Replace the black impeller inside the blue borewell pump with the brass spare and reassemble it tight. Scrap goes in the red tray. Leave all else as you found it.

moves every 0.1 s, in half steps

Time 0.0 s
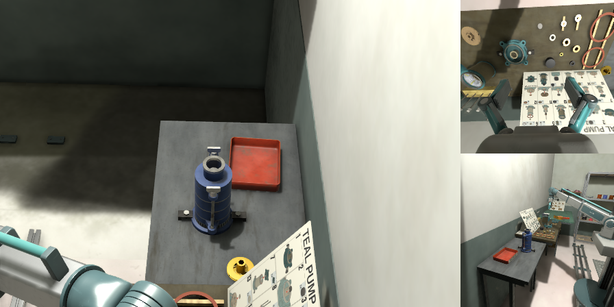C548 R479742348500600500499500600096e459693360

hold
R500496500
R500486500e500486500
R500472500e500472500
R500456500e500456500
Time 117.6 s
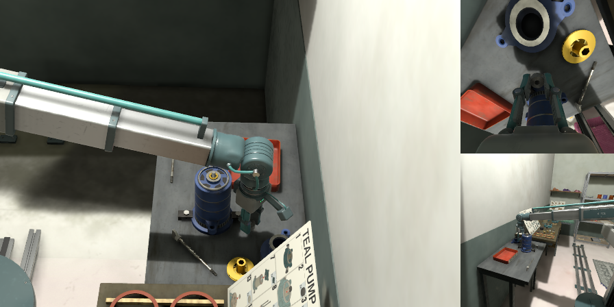C548 R523810477500600500441500419024e499748479

R501550484500442500500
R499540490500462500500
R500530496
R501524498500492500500
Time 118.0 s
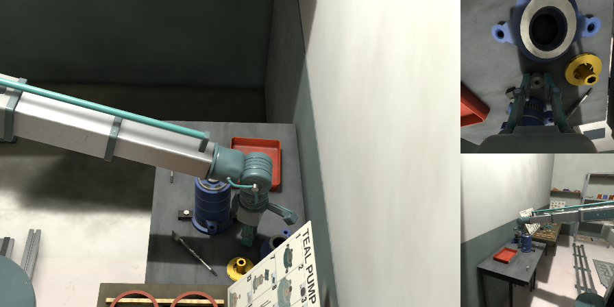C548 R523818475500600500465500406024e499755477

R500516500
hold
hold
R500502500500500500515
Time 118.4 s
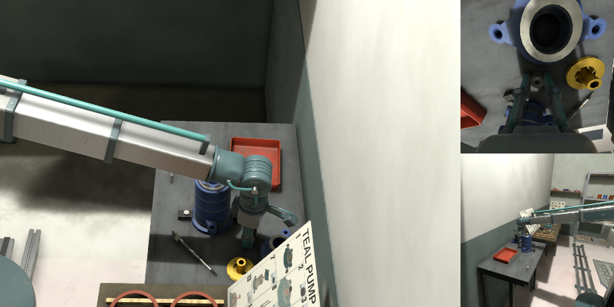C548 R523820475500600500467500406024e500756477

hold
hold
hold
hold
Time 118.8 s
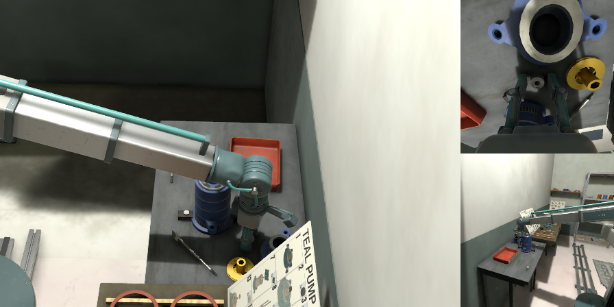C548 R523820475500600500467500406039e499757477

hold
R500494500
R500484500
R500466500498502499500
R501448498494506494500
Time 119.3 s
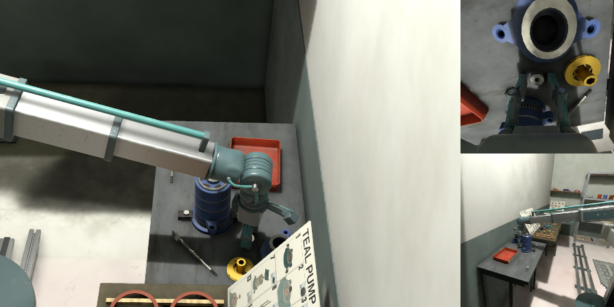C548 R524816475500600500466500406039e499754477

R499426497489512488540
R498406496483518482540
R492390502480522475540
R484380511478524472540
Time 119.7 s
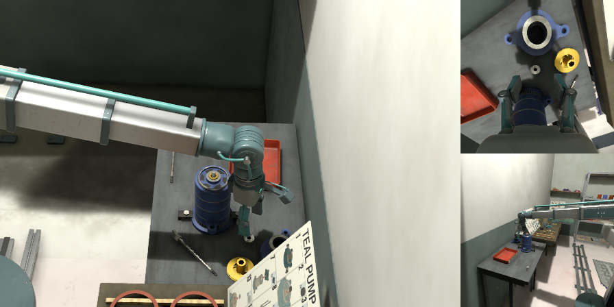C548 R523799475511599489455495411068e493741481

R471382527477526469535
R456390539478526467500
R443408549482526469500
R430432555490526475500
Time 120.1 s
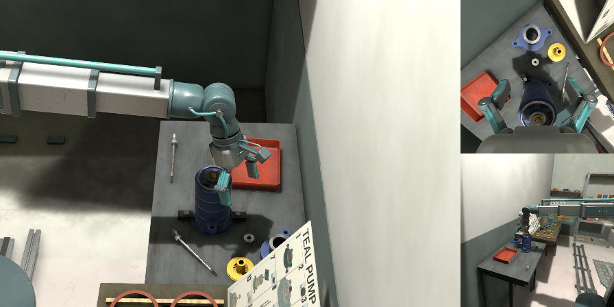C548 R515781482526593474441494420096e477726494

R426456557496524481500
R427480551500522488500
R442496539503516492500
R462508526502510497500
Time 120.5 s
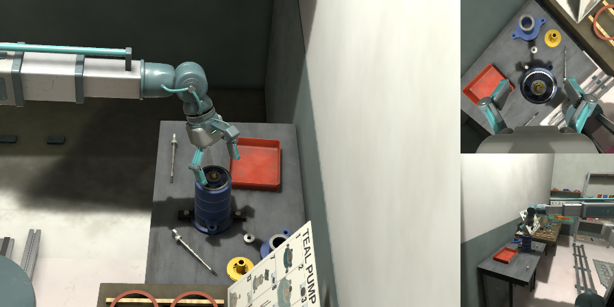C548 R504777490530591470431499427096e462723505

R481512514501506498500
R493510507
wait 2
R498500499
hold
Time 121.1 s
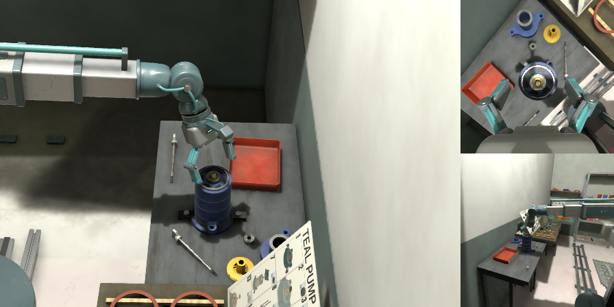C548 R501778492530591470430500429096e460724506

hold
hold
R500512500
R500524500
R500546500
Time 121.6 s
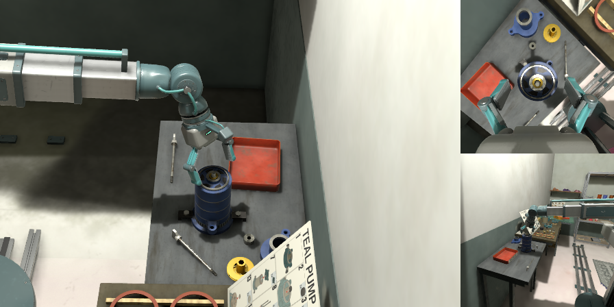C548 R501779492530591470430500429096e459726506

R498560499
R498558499
R500544500
R500524500
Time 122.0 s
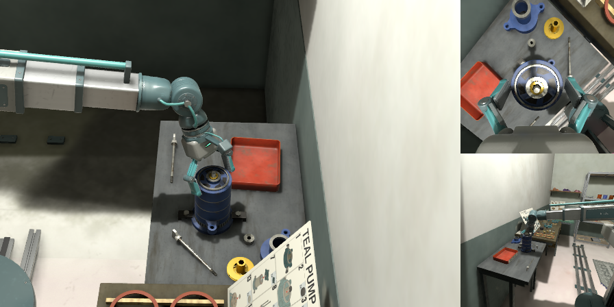C548 R501790492530590470430500429096e460734506

hold
hold
R499500502502500501460
R499500502502500501460
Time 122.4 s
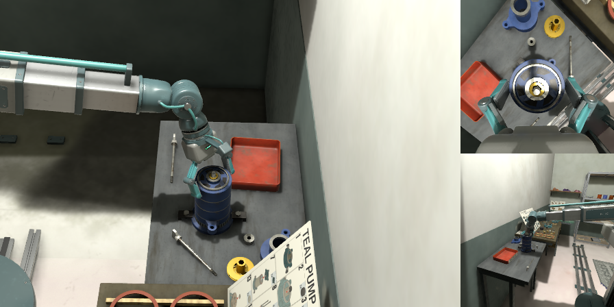C548 R501791492530591470430500429096e460735506

R500500500500500500460
hold
R500500500500500500460
R498500499500500500490
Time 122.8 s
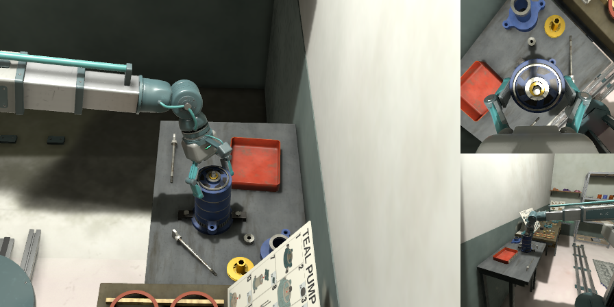C548 R501791492530591470430500429087e460735506

R498500499500500500490
R498492499500500500490
R500482500
R500462500
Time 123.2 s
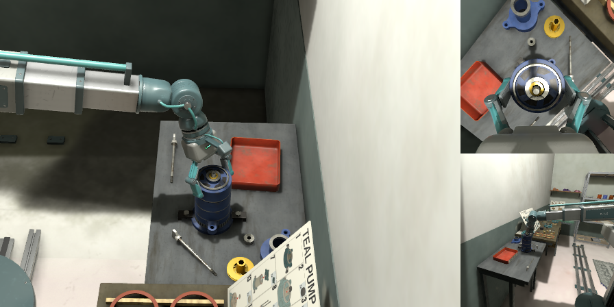C548 R501790492530591470430500429086e459734506

R500442500
R499426502
R498426499
R500440500
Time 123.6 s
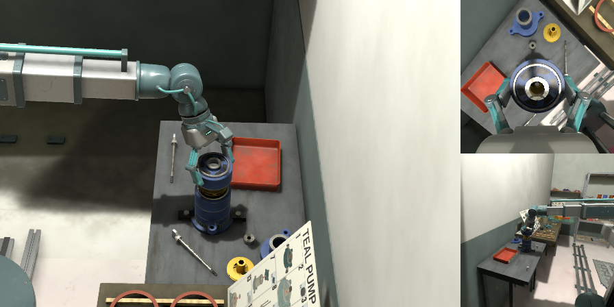C548 R501778492530591470430500429086e459725506

R500460500
R499478502
hold
hold
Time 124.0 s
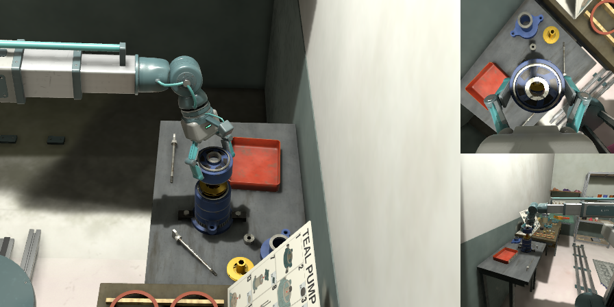C548 R501774492530591470430500429086e459721506

hold
R495494511
R488492526
R478490553
R468494577
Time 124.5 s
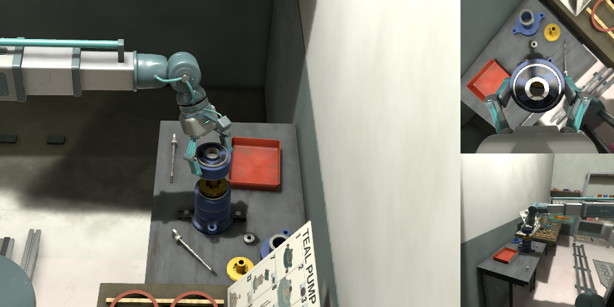C548 R499774496530591470430500429086e458720509

R463514595
R460540600
R468572591
R477596578
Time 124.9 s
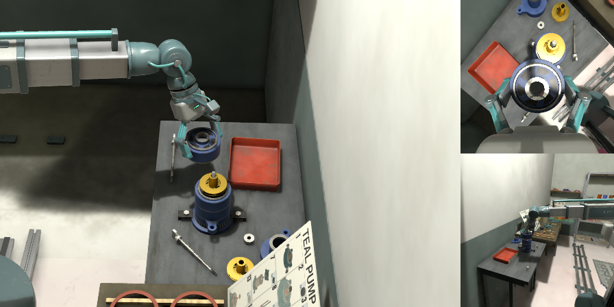C548 R493780513530591470430500429086e452725524

R487612561
R494620551
R496622543
R497618538
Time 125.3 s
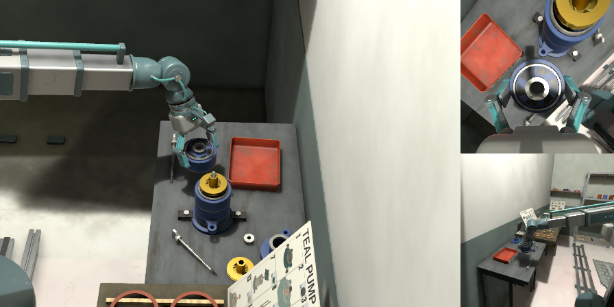C548 R492801523530591470430500429086e451744532

R498600532
R499578523
R499554513
R497536505
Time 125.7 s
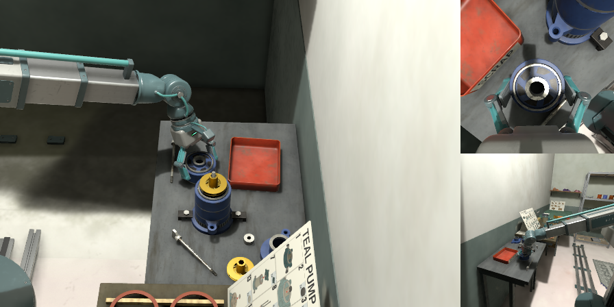C548 R492816527530591470430500429086e452758536

R499516502
hold
hold
R500502500500500500510
hold
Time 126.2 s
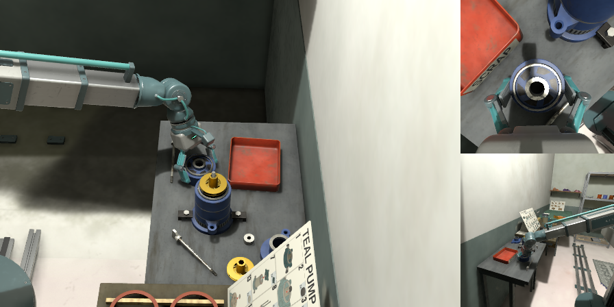C548 R492820527530591470430500429086e452759536

hold
hold
hold
hold
R500494500
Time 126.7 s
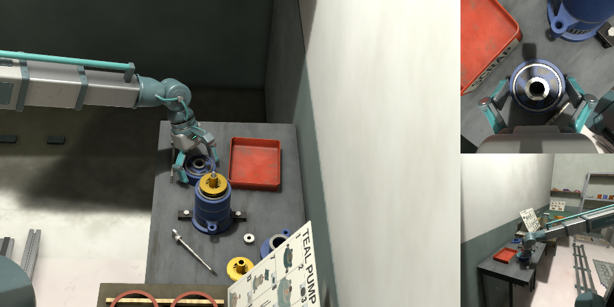C548 R492820527530591470430500429096e452760536

R500484500
R499466497
R499446497
R503426488500500500460
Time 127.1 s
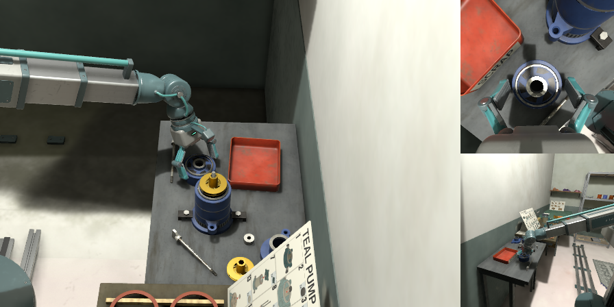C548 R491815527530591470430500429096e452755536

R508410472500500500460
R512400455500500500460
R515396443500500500460
R518394435500500500460
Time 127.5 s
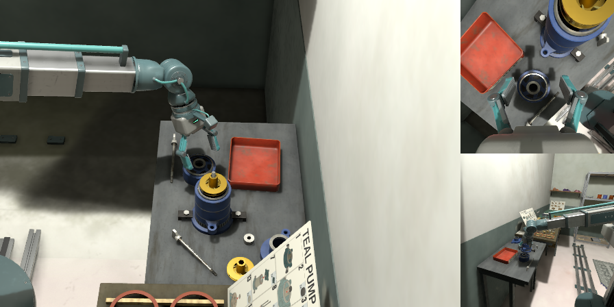C548 R493798520530591471430500429074e453741530

R519398429502500501465
R520406420
R523416412
R522434410
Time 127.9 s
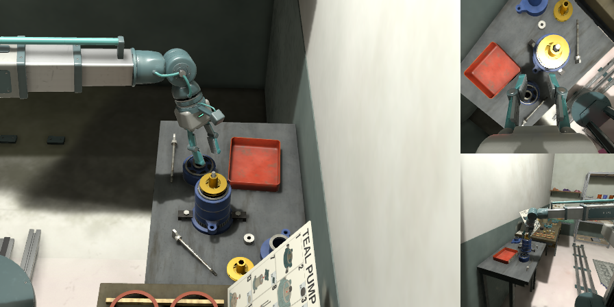C548 R497781507529591472430500429039e456726518

R523454412
R518474431
R512494455
R507504478
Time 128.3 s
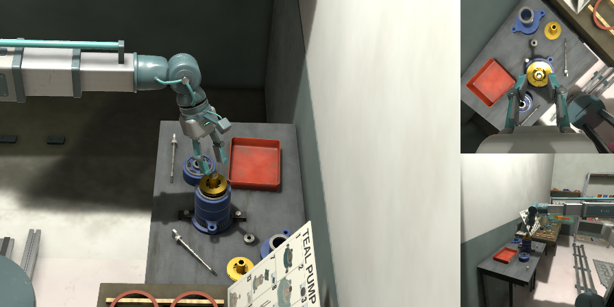C548 R500775494529591472430500429039e458721507

hold
R502504497
hold
hold
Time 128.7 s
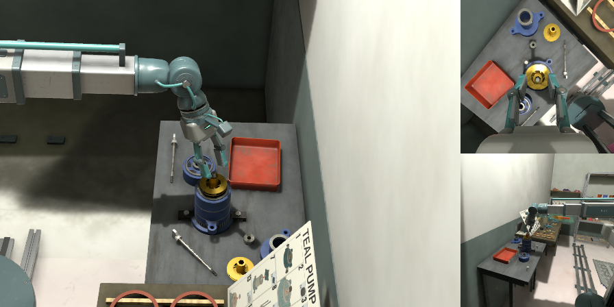C548 R500775493529591471430500429039e459721506

hold
R500508500
R501518498
R499534497
R499544497
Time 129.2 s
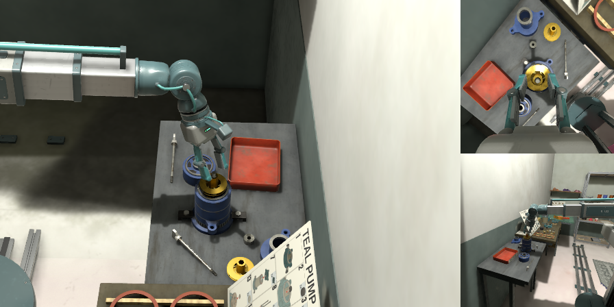C548 R500777493529591471430500429039e459724506

R498542499
R500530500
R500518500
hold
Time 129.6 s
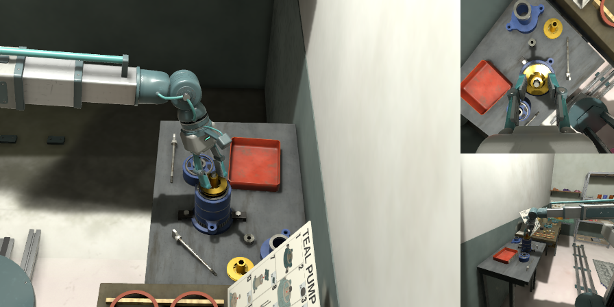C548 R500784492529591471430500429039e459729506

hold
R500500500502500501461
hold
hold
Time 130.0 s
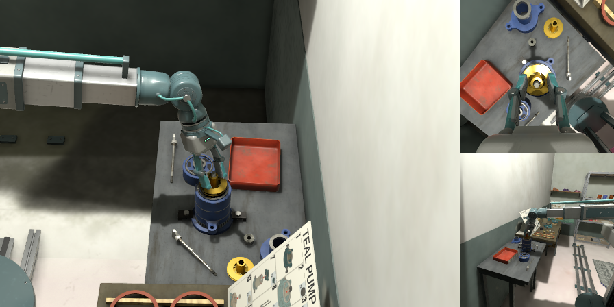C548 R500785492529591472430500429033e459729506

hold
hold
hold
R500498500
